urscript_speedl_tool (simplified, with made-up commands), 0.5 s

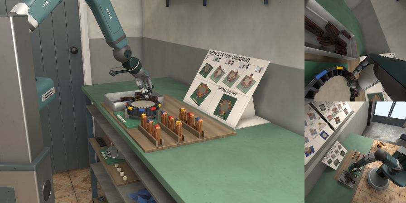R -19 364 1293, 33 93 -15, 41 1 91, 10, tips 15 29 125, 15 65 125, 6 43 75. Base. Camera 462, 0 29 96, 100 1 0

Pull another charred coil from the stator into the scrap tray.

speedl(in_tool([0.001, 0.000, 0.005, 0.00, 0.00, 0.00]), a=5)
rq_move(255)
set_thumb([0.000, 0.009, -0.001])
set_index([0.002, -0.012, 0.000])
set_middle([0.000, 0.000, 0.000])
set_base([0.000, 0.000, 0.000])
